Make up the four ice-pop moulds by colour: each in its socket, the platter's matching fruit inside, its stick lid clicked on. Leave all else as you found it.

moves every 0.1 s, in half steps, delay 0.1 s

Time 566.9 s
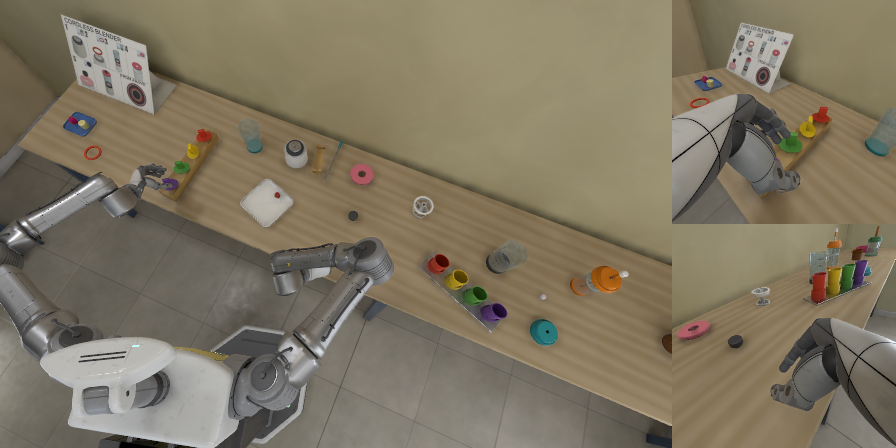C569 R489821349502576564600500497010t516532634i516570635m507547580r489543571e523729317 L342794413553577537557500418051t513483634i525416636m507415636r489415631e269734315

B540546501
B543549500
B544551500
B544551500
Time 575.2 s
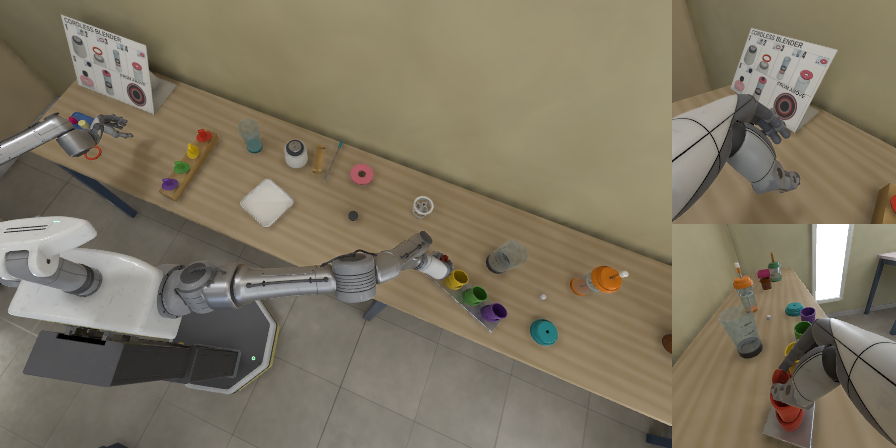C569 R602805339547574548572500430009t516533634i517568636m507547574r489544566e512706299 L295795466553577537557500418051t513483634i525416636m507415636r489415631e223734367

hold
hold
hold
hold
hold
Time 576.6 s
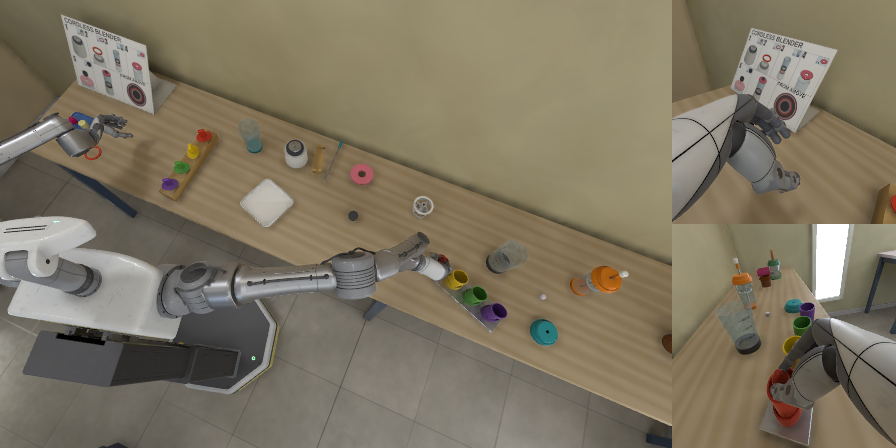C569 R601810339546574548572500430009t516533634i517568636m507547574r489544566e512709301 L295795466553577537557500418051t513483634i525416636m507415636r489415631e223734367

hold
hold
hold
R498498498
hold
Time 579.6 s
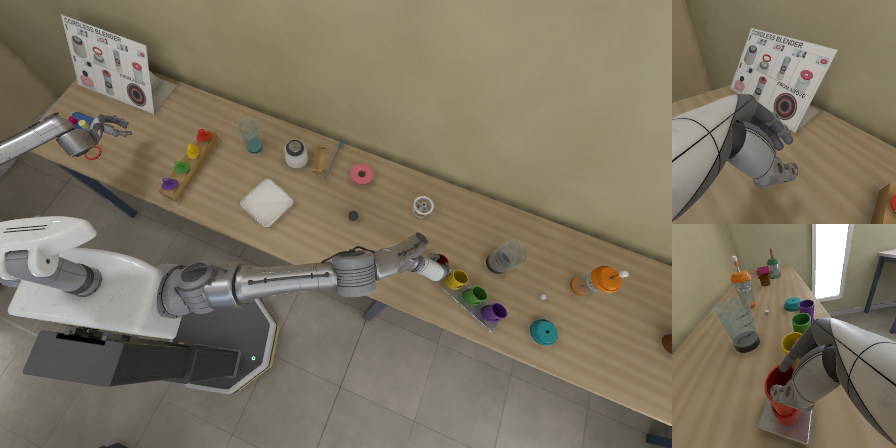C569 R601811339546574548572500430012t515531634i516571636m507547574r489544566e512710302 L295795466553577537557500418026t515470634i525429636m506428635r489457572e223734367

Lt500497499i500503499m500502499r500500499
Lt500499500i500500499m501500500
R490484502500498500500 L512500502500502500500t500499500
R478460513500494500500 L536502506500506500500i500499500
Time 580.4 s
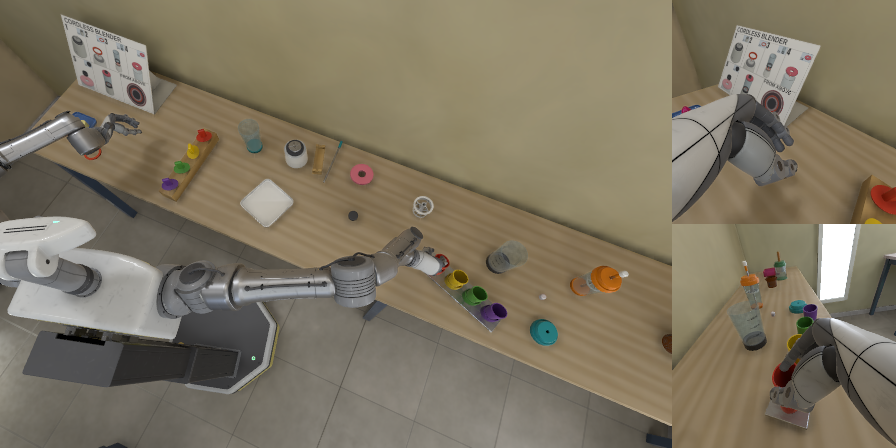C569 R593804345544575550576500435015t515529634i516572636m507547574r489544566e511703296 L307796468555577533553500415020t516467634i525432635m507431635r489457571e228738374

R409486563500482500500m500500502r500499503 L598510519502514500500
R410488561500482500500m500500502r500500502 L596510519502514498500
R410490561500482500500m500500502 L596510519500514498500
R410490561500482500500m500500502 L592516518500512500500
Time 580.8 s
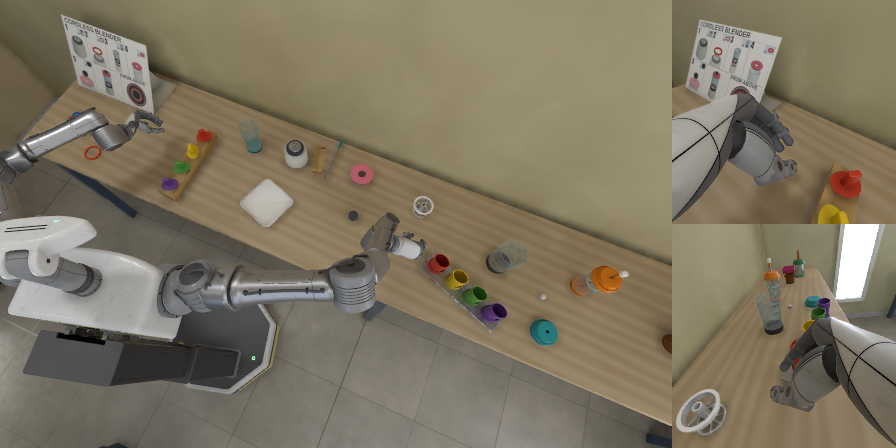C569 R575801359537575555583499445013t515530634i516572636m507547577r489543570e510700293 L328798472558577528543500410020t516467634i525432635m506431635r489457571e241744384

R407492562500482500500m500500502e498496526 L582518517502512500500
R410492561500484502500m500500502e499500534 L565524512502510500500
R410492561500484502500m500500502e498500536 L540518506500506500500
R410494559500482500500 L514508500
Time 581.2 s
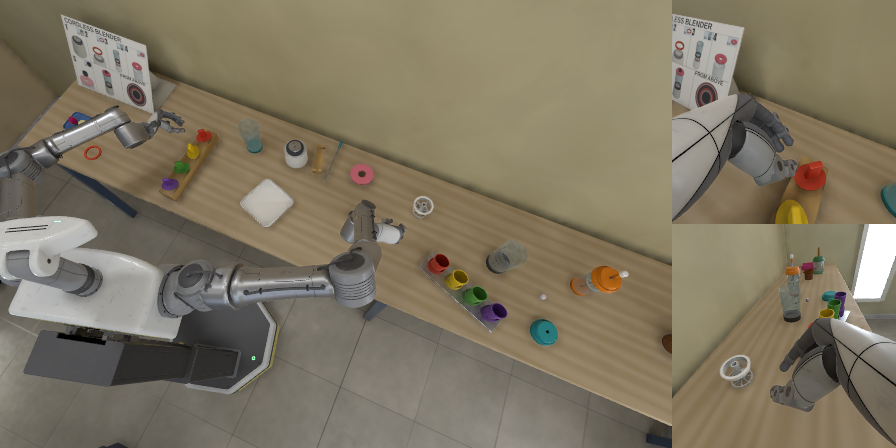C569 R554799374529575559590500456013t515530634i516572636m507547579r489544571e510700298 L347804475560577522534500406020t516467634i525432635m506431635r489457571e255749392

R410492561500482500500
R410492561500482500500
R410492561500482500500
R409494563500484500500
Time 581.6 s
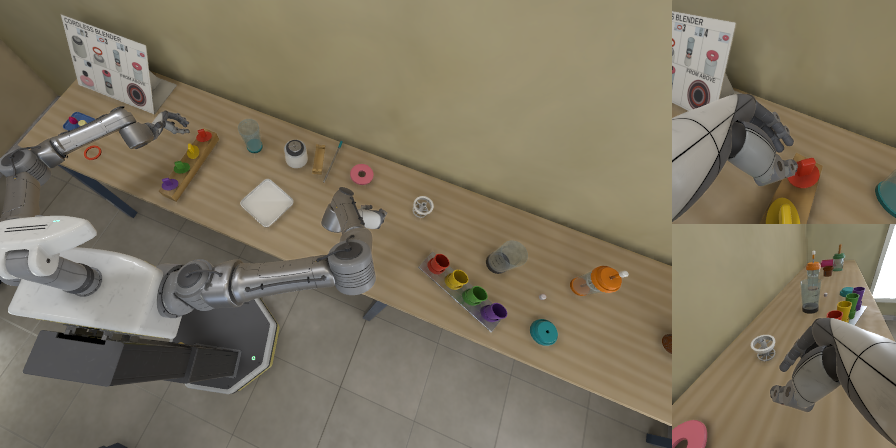C569 R538799386522576562594499467012t515530634i516571636m507547580r489544571e510701304 L348804475560577522534500406020t516467634i525432635m506431635r489457571e255749392

R409494563500484502500e488502565
R410492561500482502500
R410490561500482500500
R410492559500484500500
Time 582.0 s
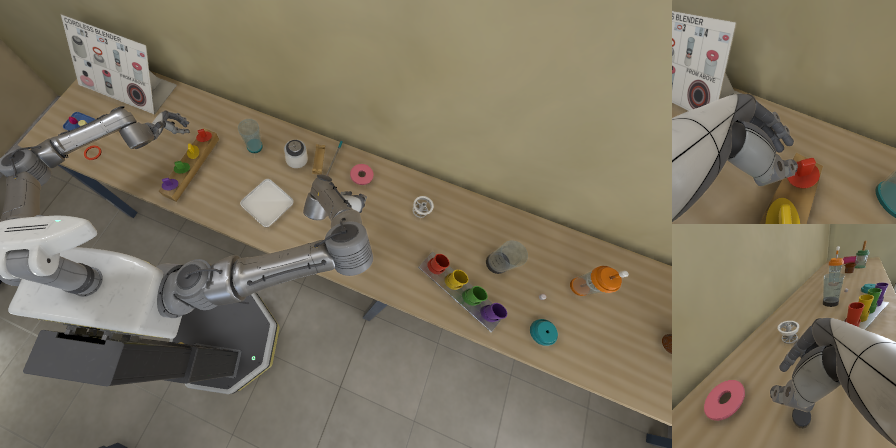C569 R517797402513576564598500480012t515530634i516571636m507547580r489544571e508702319 L348804475560577522534500406020t516467634i525432635m506431635r489457571e255749392

R410494561500482500500
R410494561500482500500
R410492561500482500500e471502570
R410492561500484500500
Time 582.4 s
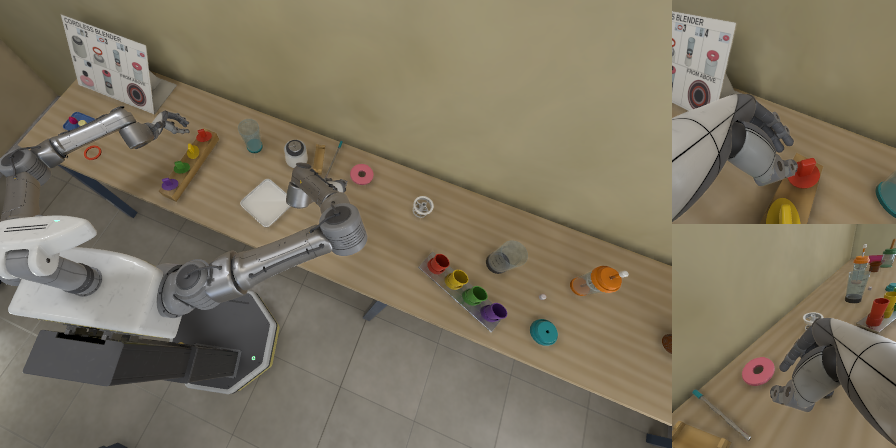C569 R500797414506576564600499491012t515530634i516571636m507547580r489544571e505703329 L348804475560577522534500406020t516467634i525432635m506431635r489457571e255749392

R410492561500484500500
R410492561500482502500 L498498498
R412492561500482502500
R414492559500484500500e458506564
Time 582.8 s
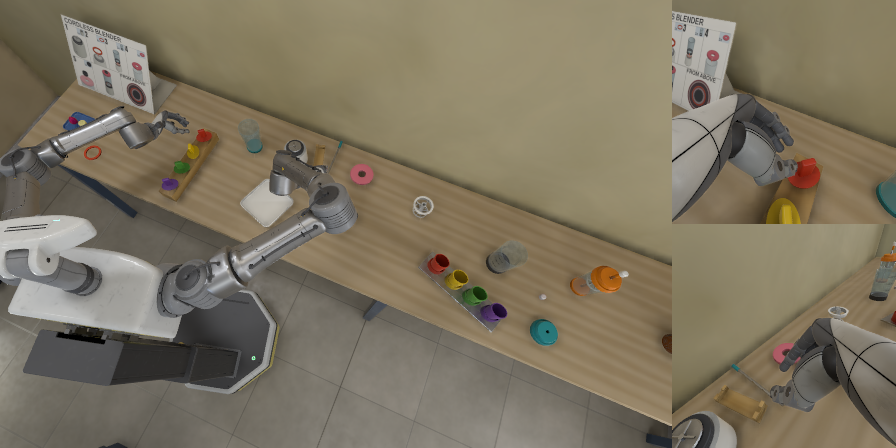C569 R482796428498577564600500503012t515530634i516571636m507547580r489544571e498704343 L348804475560577522534500406020t516467634i525432635m506431635r489457571e255749392

R421494554500486500500e454504564
R432494546500486500500
R453494529502490500500
R478496511
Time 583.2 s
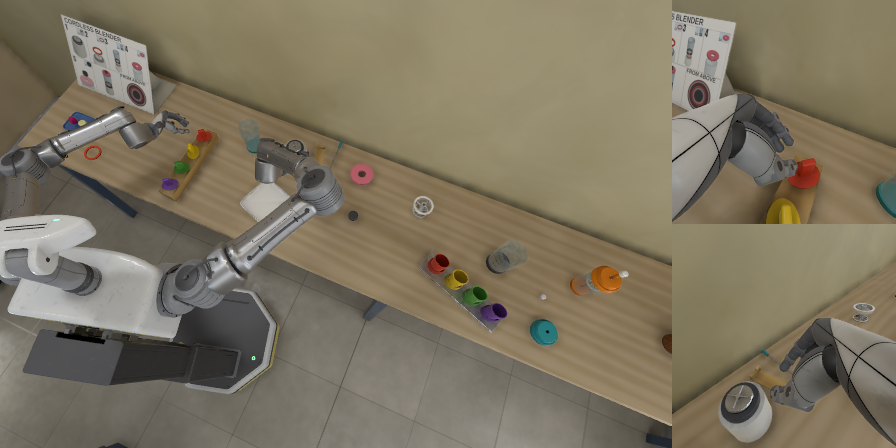C569 R465795440491577563599500514012t515530634i516571636m507547580r489544571e490705355 L348804476560577522534500406020t516467634i525432635m506431635r489457571e255749392

hold
hold
hold
R500498498
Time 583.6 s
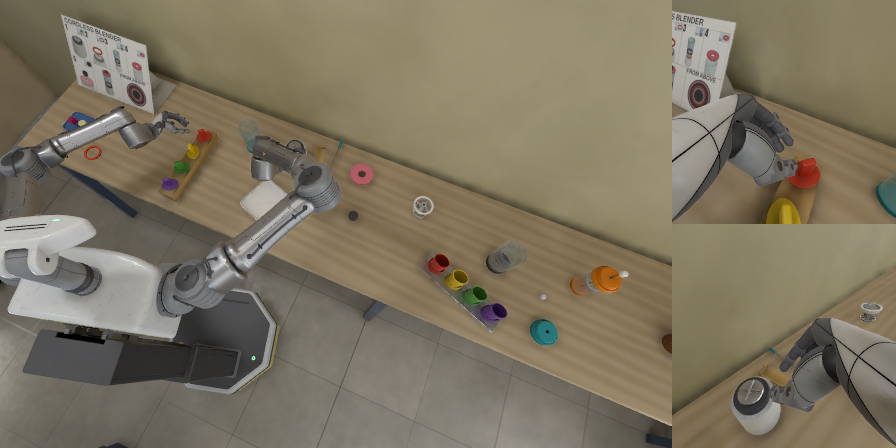C569 R463794442490576564599500515012t515530634i516571636m507547580r489544571e489705357 L348804475560577522534500406020t516467634i525432635m506431635r489457571e255749392

hold
R502498498 L496500499
hold
R501498496
hold
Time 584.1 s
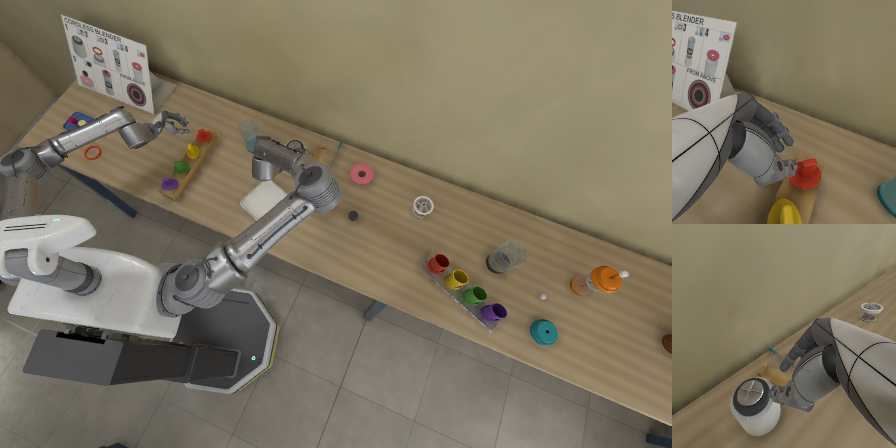C569 R463795442490576564599500515012t515530634i516571636m507547580r489544571e489705357 L348804476560577522534500406020t516467634i525432635m506431635r489457571e255749392

hold
L516520502500502498500
L531542509
L541554512
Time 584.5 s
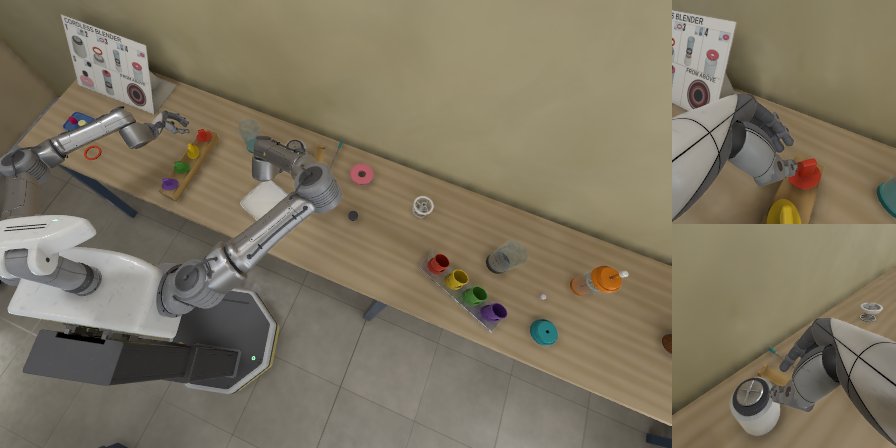C569 R463794442490576564599500515012t515530634i516571636m507547580r489544571e489705357 L350807476561576521533499406020t516467634i525432635m506431635r489457571e258752393

L540552514502500500500
L533542509
L521526505
L510510502
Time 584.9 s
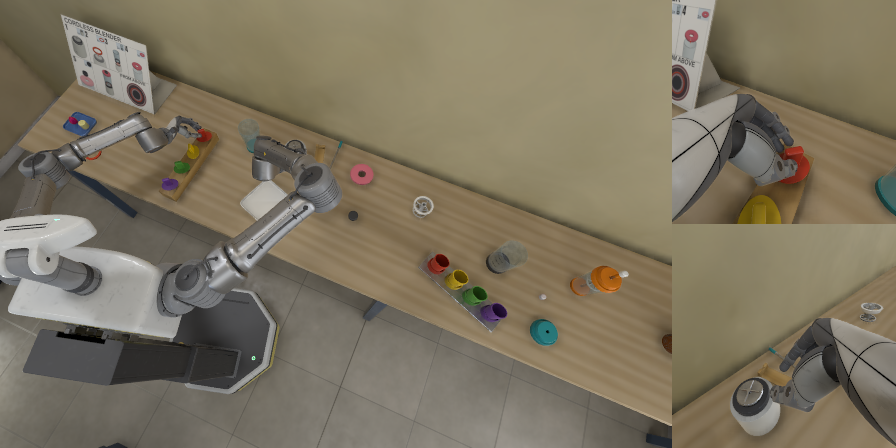C569 R463795442490576564599500515012t515530634i516571636m507547580r489544571e489705357 L357817479561576521533500406020t516467634i525432635m506431635r489457571e266757394

hold
hold
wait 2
Rt499495501i500506501m499500504
Rt497483502i500519502m498505523
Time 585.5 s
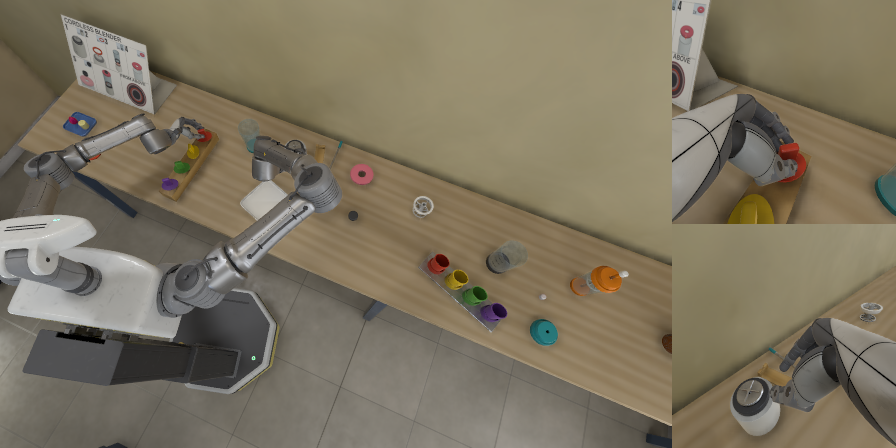C569 R463794442490576564599500515012t515530634i516571636m507547580r489544571e489705357 L359818479561576522533500406020t516467634i525432635m506431635r489457571e267758394

Rt495471501i506531501m498529546
Rt495468499i508531499m500554548
Rt496476497i506520497m501554530
Rt498487497i504511498m501536510
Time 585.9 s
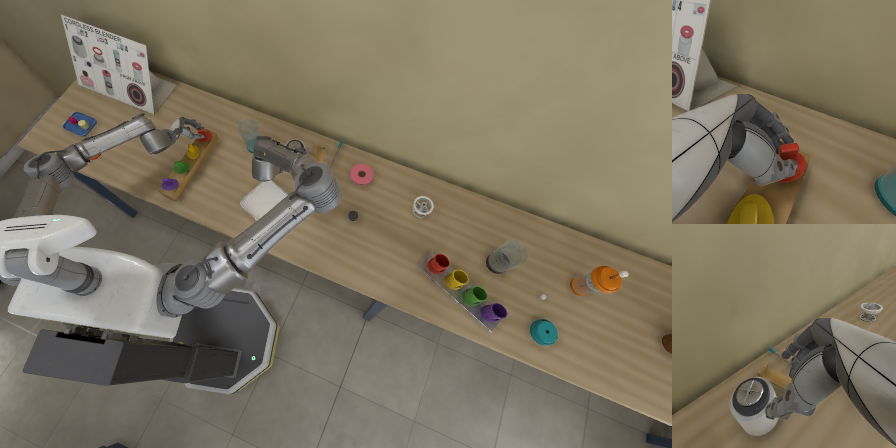C569 R463795442490576564599500515067t511503636i521602637m506572626r489544571e489705357 L359818479561576522533500406020t516467634i525432635m506431635r489457571e267758394

Rm501519501
hold
Rt500499500
Rt501504501i501496501m500499500 Lt500499500m500502500
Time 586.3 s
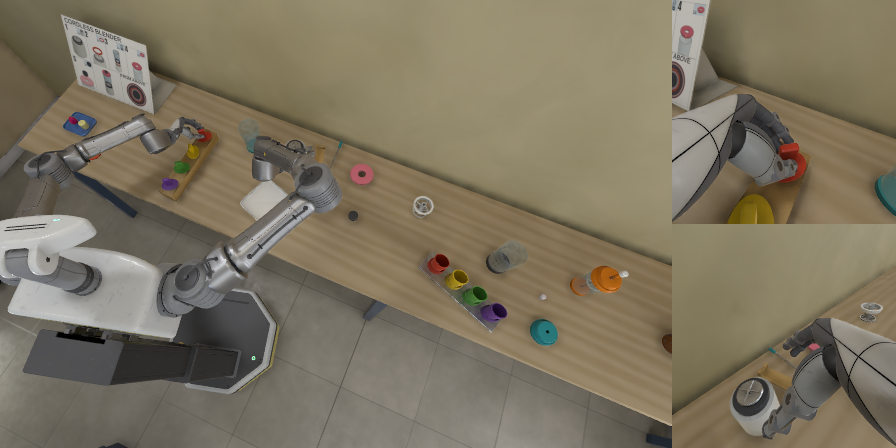C569 R463795442490576564599500515104t509490633i525612635m507612636r489544571e489705357 L359818479561576522533500406020t516467634i525432635m506431635r489457571e267758394

Rt501508501i500493501m500495500 Lt501496500i500503500m500505500
Rt502511501i500490501m500491500
Rt502511500i500490500m500489500 Lt501496501i500503501m500505500
Rt502510500i500490500m500489500 Lt501496501i500504501m500505500
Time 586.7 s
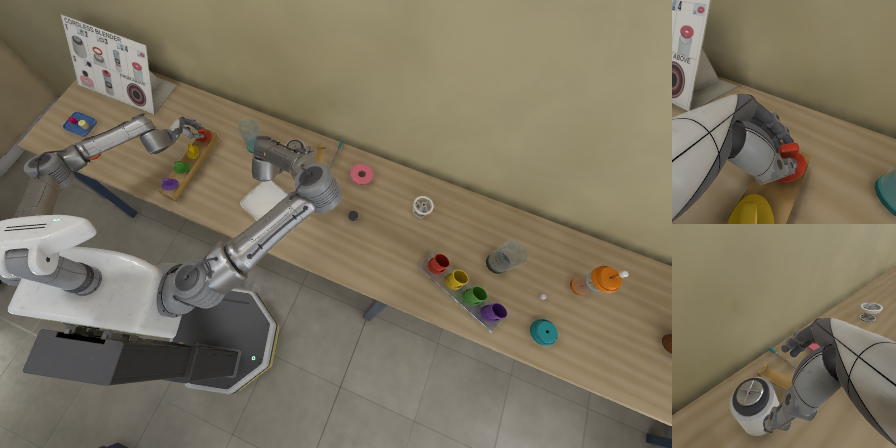C569 R463795442490576564599500515088t510500634i525603636m507605636r489544571e489705357 L359818479561576522533500406013t516464634i525434635m506436636r489457571e267758394

Rt502509500i500491500m500489500 Lt500501500i500504500m500501500
Rt502510500i500490500m500490500 Lt500501499i500507499
Rt502510500i500490500m500489500 Lt501490497i499504498m500504498
Rt502510500i500490500m500489500 Lt503477493i498508497m500510496r500499498
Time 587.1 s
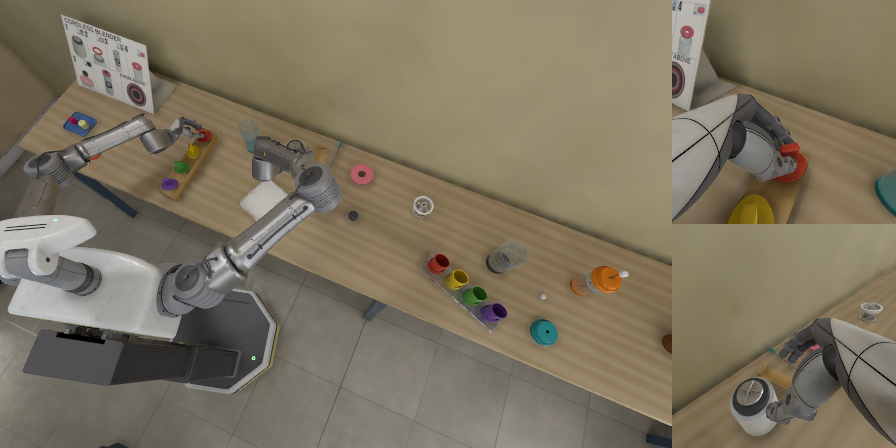C569 R463794442490576564599500515067t512510634i525592636m507593636r489544571e489705357 L359818479561576522533500406011t516465635i526438636m506437636r489457571e267758394

Rt502509500i500490499m500489499 Lt504467487i497511495m499514493r501500497
Rt501509500i500490499m500489499 Lt504467486i497515494m499516492
Rt501509500i500490500m500489500 Lt504468486r500500497
Rt501509500i500489500m500489500 Lt503469487i498516494r500500497
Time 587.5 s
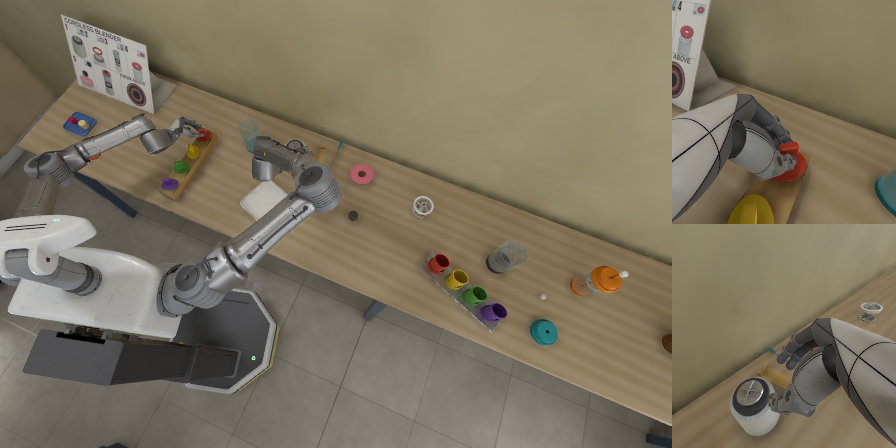C569 R463794442490576564599500515041t514522634i525579635m507580635r489544571e489705357 L359818479561576522533500406007t517461634i525437636m506438636r490457568e267758394

Rt501508500i500496500m500496500 Lt503469486r500500497
Rt500503500i500496500m500496500 Lt503469486r500499497
Ri501500500m501500500 Lt503469486r500499497
Rt500502499i500497499m500497499r500500499 Lt503469486r500499497
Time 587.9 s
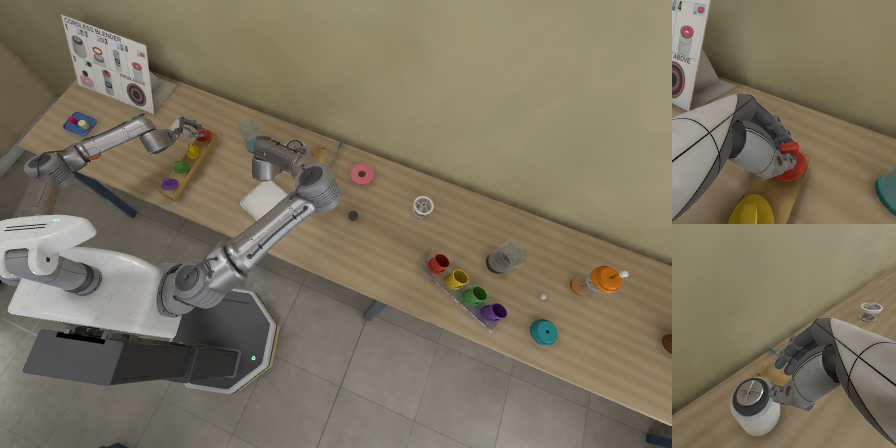C569 R463795442490576564599500515024t515531634i525571635m507571635r489544571e489705357 L359818479561576522533500406007t517461634i526438636m507438636r489456565e267758394

Rt500501500i500499500m500499500r500500501 Lt503469486m498517491r500499497
Rt500501500m500499500r500500501 Lt503469486
Rt500503500i500499500m500499500r500500498 Lt503469486r500499499
R494498497t500500501i500499500m500499500r500500499 L498494498t503469486r500499499
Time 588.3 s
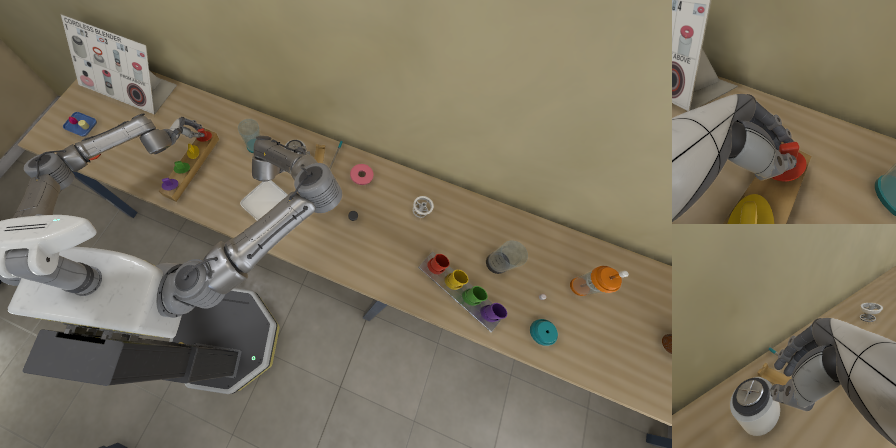C569 R463794442490576564599500515021t515532634i526569635m507569635r489543572e489705357 L359818479561576522533500406007t517461634i526437636m507438636r489455561e267758394

R468498499t500502500i500499500 L498468498t503469486
R438500498t500499500m500501500r500500502 L500438498t503469486
R409500500r500500501 L498412498t503469486
R391502499498500500500 L499402496t503469486
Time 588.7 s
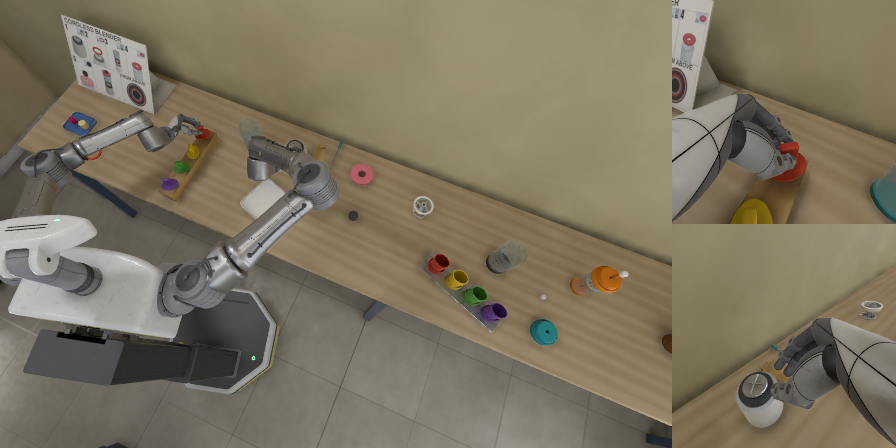C569 R457795442490576564599500516018t516533634i526568635m507568635r489543571e487706360 L359812480561576522534500406007t517461634i526437636m506438636r489454560e266755395

R385504500e425516565 L498394498t503469486
R383504500 L498394498t503469486
R385502500 L499394496t503469486
R385502498 L501394496t503469486
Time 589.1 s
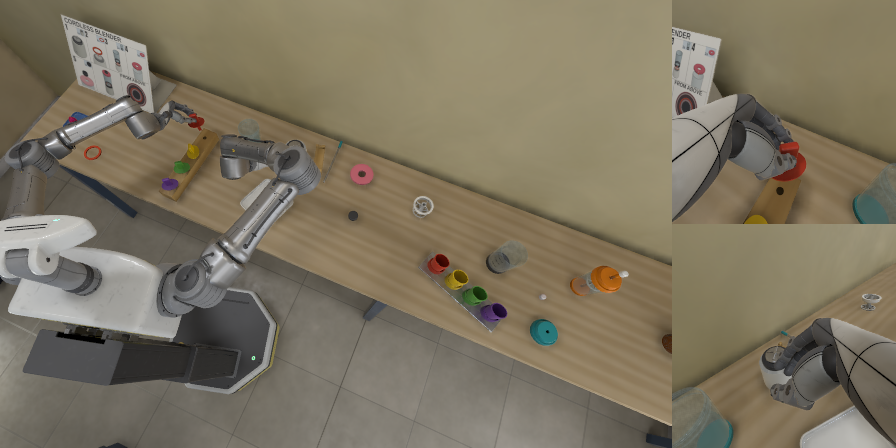C569 R434796443490577563599500515020t516532634i526568635m507569635r489543571e473709373 L358791480561576522534500406007t517461634i526437636m506438636r489454560e263744397

R385502498 L503394496t503469486
R387502501 L500394498t503469486
R385504500 L500392498t503469486
R385504498 L500396498t503469486
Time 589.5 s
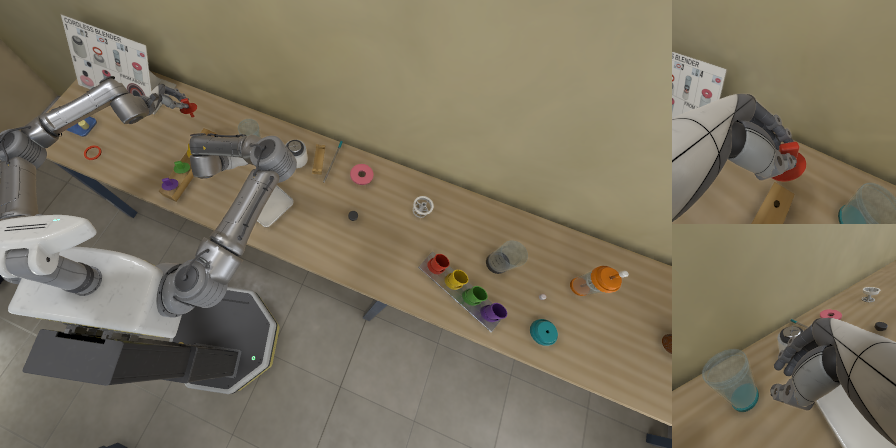C569 R409797444490577563599500515020t516532634i526568635m507569635r489543571e455714384 L358770479561576522534500406007t517461634i526437636m506438636r489454560e261732399

R387504499 L503396496t503469486
R387506499 L503400496t503469486
R389508499 L501414496t503469486
R389508499 L501434496t503469486
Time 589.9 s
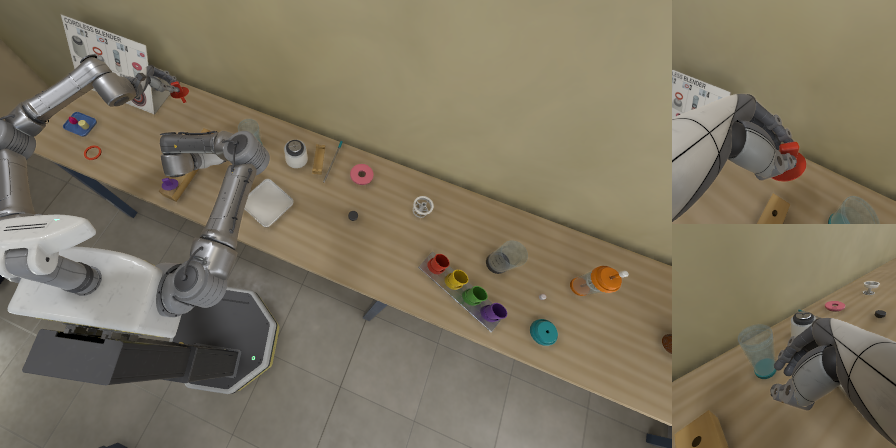C569 R382798446491577563599500515020t516532634i526568635m507569635r489543571e429721391 L358746479561576522533500406007t517461634i526437636m506438636r489454560e261719399

R389510499 L503462496t503469487
R393514498 Lt503469487
R411520498 L502498498t503469487
R436522498 Lt503469486
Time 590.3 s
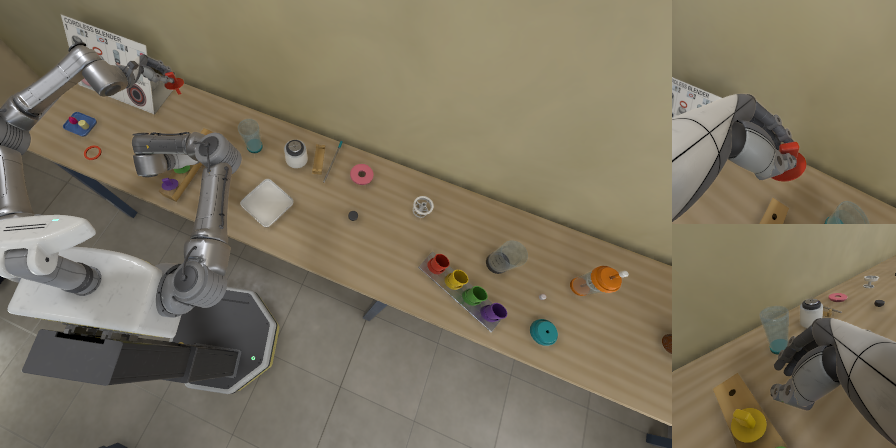C569 R361801446491577563599500515020t516532634i526568635m507569635r489543571e413725392 L358739479561576522533500406007t517461635i526437636m506438636r489454560e262716400

R468514499 Lt503469486
R492504497 Lt503469486
Lt503469487
Lt503469487
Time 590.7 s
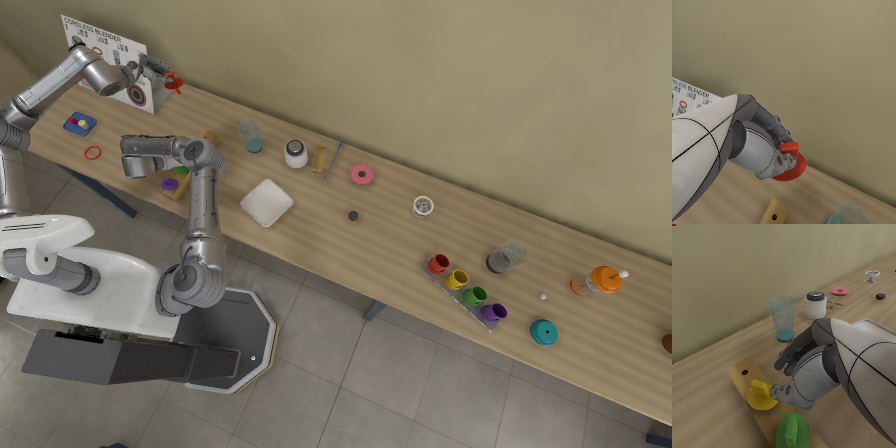C569 R352804447491577563599500515020t516532634i526568635m507569635r489543571e404728391 L358739479561576522533500406007t517461635i526437636m506438636r489454560e262716400

Lt503470487
Lt503469487
R501510508 Lt503469487
R498530526 Lt503469487
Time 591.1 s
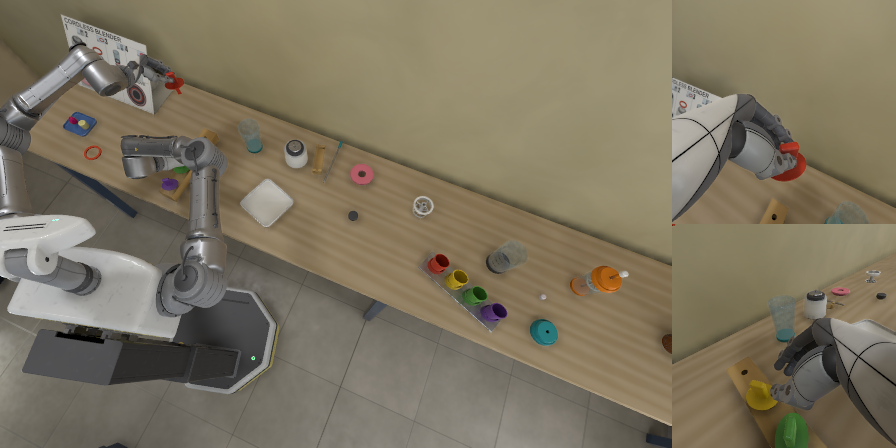C569 R352804447490577563599500516020t516532634i526568635m507569635r489543571e404729391 L358740479561576522533500406007t517461635i526437636m506438636r489454560e262716400

R496546540 Lt503469486
R495554546 Lt503469486
R496550540500500500500 Lt503469486
R498534528 Lt503469486
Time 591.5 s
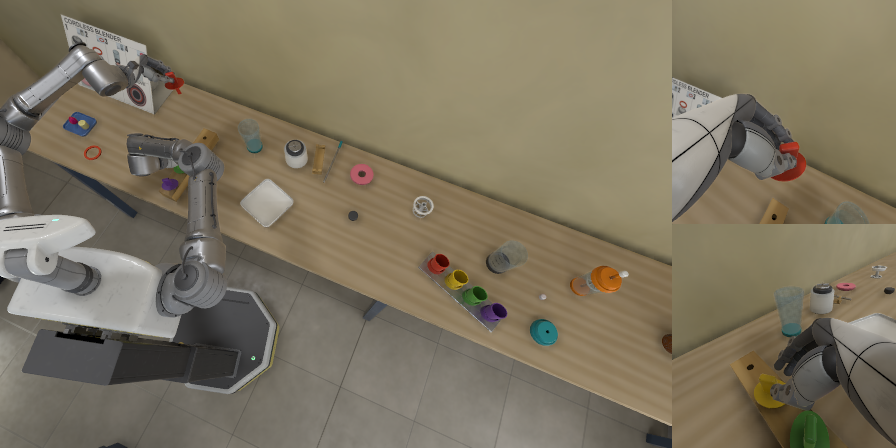C569 R351813455490577563599500515020t516532634i526568635m507569635r489543571e399735389 L358740479561576522533500406007t517461635i526437636m506438636r489454560e262716400

R500518514 Lt502470486
R501506504 Lt502470486
Lt502470487
Lt502470487
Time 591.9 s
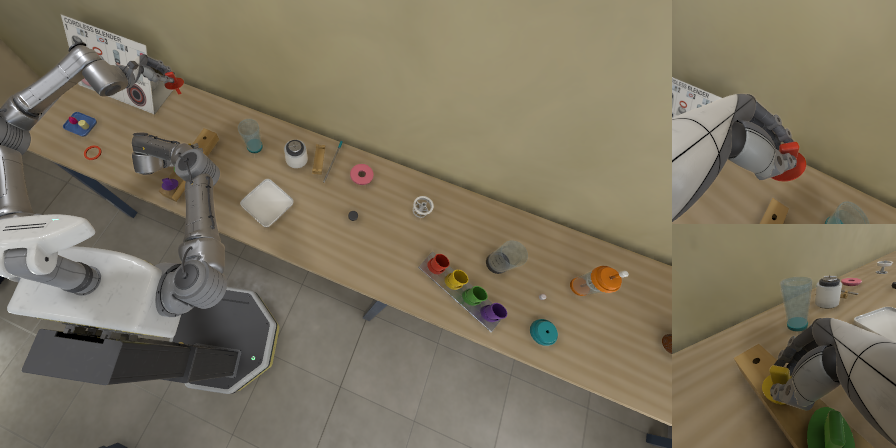C569 R351819459491577563599500515020t516532634i526568635m507569635r489543571e396740388 L358740479561576522533500406007t517461634i526437636m506438636r489454560e262716400

Lt502470487
Lt502470487
Lt502470487
Lt502470487
Lt502470487
Lt502470487
R503498496 Lt502470487
Lt502470487
Rt500501500i500499500m500499500 Lt502470487
Rt501505500i500495500m500496500 Lt502470487
Lt502470487
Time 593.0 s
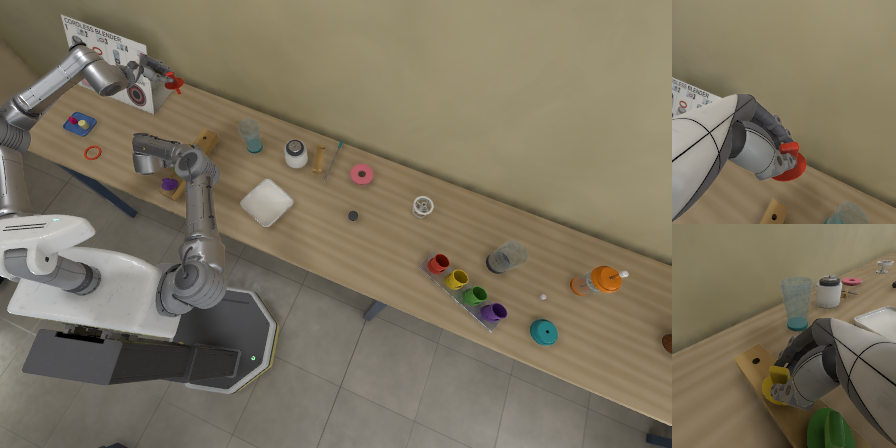C569 R351819459491577563599500515019t516533634i526567635m507568635r489543571e396740388 L358740479561576522533500406007t517461634i526437636m506438636r489454560e262716400

Rt501504500i500495500m500495500 Lt502470487
Rt501504500i500495500m500495500 Lt502470487
Rt500499500i500499500m500495500 Lt502470487
Rt500505499i499497499m500498499 Lt502470487m499518490
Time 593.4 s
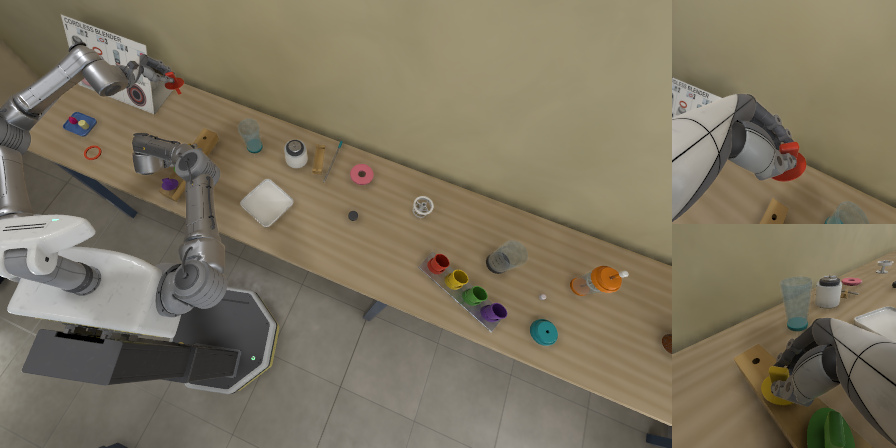C569 R351819459491577563599500515010t516536635i526562636m507563636r489543571e396740388 L358740479561576522533500406007t517461634i526437636m506438636r489454560e262716400

Rt502517494i498492497m499494497r500500498 Lt502470487
Rt503529488i497487495m499490494r500500497 Lt502470487
Rt503531486i497485493m499487493r500500497 Lt502470487
R503492496t503529487i497484493m499486493r500500497 Lt502470487
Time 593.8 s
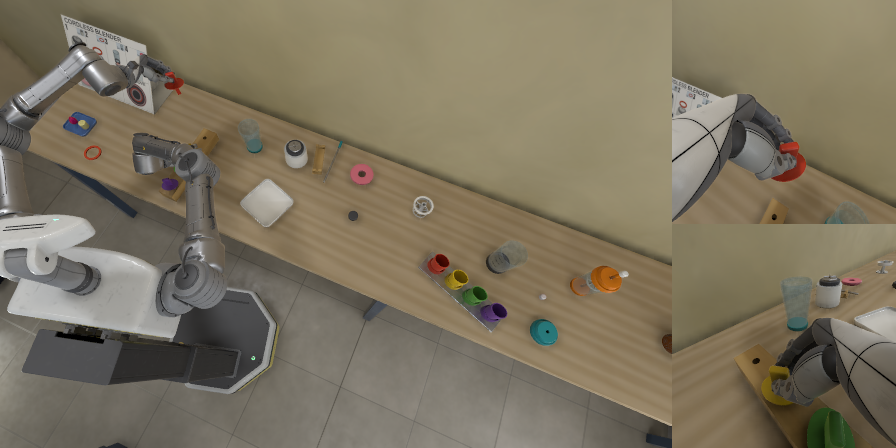C569 R351819459491577563599500515007t517539634i525562636m506562635r489544569e396740388 L358740479561576522533500406007t517461634i526437636m506438635r489454560e262716400

R503464496t503529487r500500497 Lt502470487
R505432497500498500500t503528488r500500497 Lt502470487
R522416489500488500500t503528488r500500497 Lt502470487
R544420480500478502500t503529488r500501497 Lt501470487
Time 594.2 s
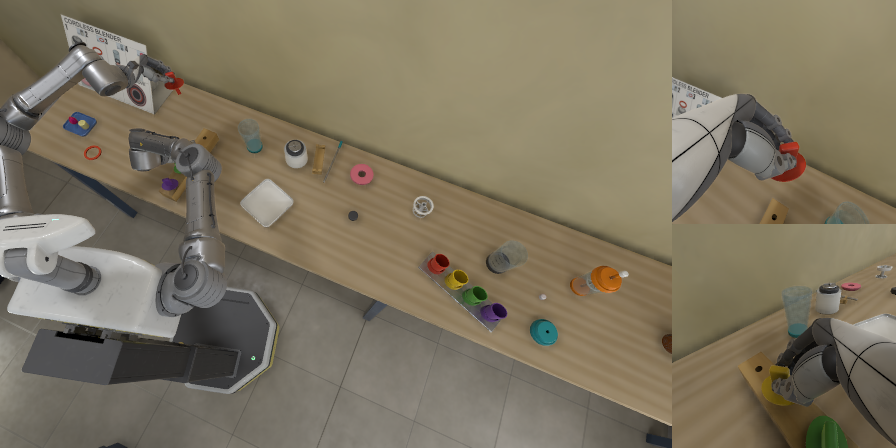C569 R351810459490577563599500517007t517539634i525562635m506562635r489544565e398735389 L358740479561576522533500406007t517461634i526437636m506438635r489454560e262716400

R569440472500470502500t502529488r500501497 Lt501470487
R586458467500464500500t502529488r500501497e630444508 Lt501470487i497516493
R593468462500462500500t502529488r500501498e638452495 Lt501470487
R593472460498462500500t502529487 Lt501470487
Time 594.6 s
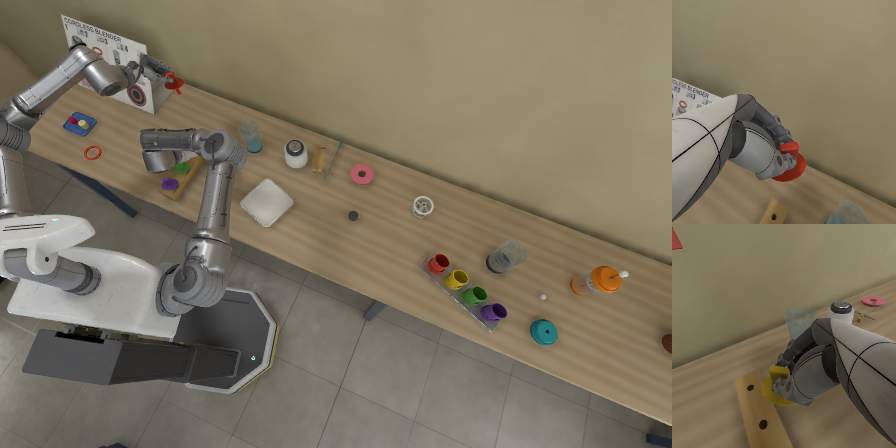C569 R365798453475577559592500539007t517539634i525562635m506562635r489545562e421720392 L358739479561576522533500406007t517461634i526438635m506438635r489454560e262716400

R594476458498460500500t502529487r500502499 Lt501470487
R594478458498460500500t502529487 Lt501470487
R593478460500462500500t502529488 Lt501470487
R595478462500462500500t502529488 Lt501470487
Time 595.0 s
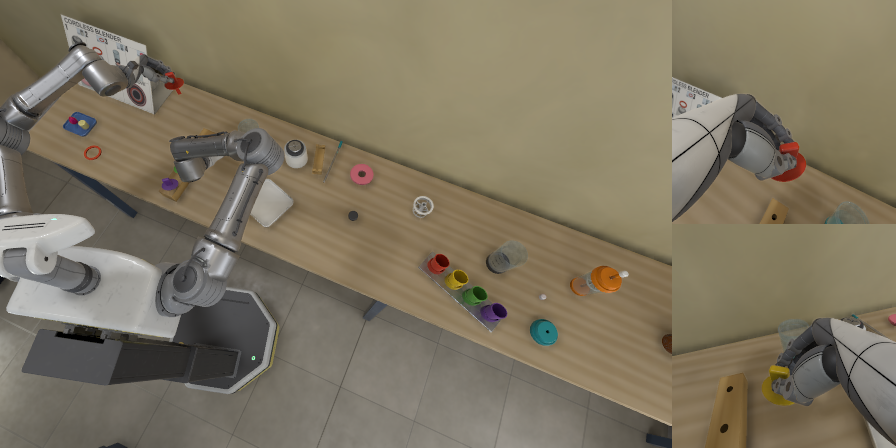C569 R384793443460577549577500563007t517539634i525562635m506562635r489547560e449709386 L358740479561576522533500406007t517461635i526438635m506438635r489454560e262716400

R593480460500462500500t501529488 Lt501470487
R593480460500460500500t501529487e612458418 Lt501470487
R593480462500460500500t501529487e599458412 Lt501470487
R593480462498460500500t501529487 Lt501470487
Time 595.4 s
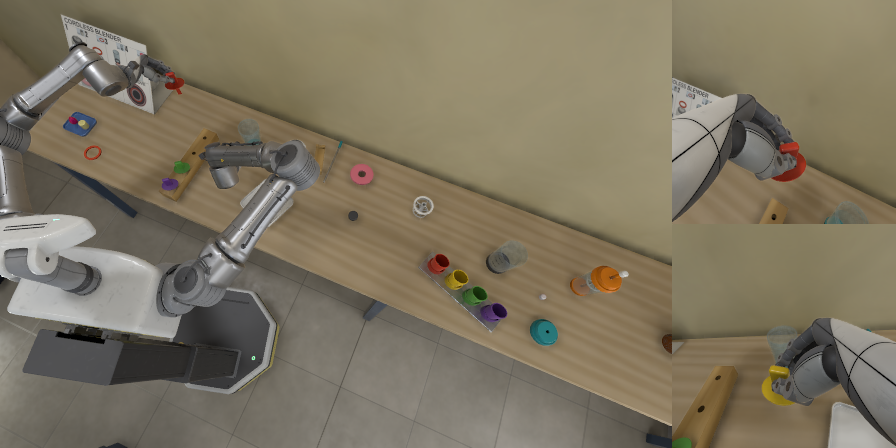C569 R405789433446577534554500584007t517539634i525562635m506562635r489547560e480698365 L358740479561576522533500406007t517461635i526438635m506438635r489454560e262716400

R591480462498462500500t501529488e584470404 Lt501470487
R587480463500464500500t501529488e573484406 Lt501470487
R576482469500468502500t501529488e552488423 Lt501470487
R560486477500474502500t501529487e531482446 Lt501470487
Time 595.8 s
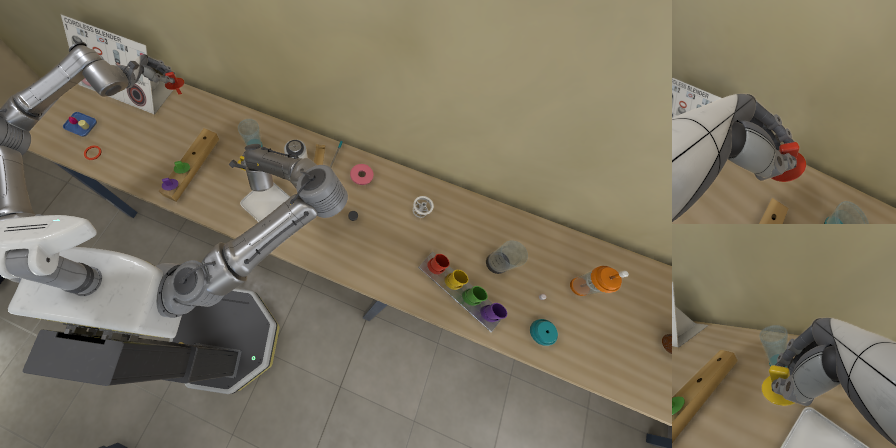C569 R420786426440577521533500595007t517539634i525562635m506562635r489547560e492694349 L359739479561576522533500406007t517461635i526438635m506438635r489454560e262716400

R534490489500484500500t500529487m500487494e510486477 Lt501470487
Rt500529487e498494500 Lt500470487
R498498502500500500500t500529488 Lt500470487
Rt500528487 Lt500470487
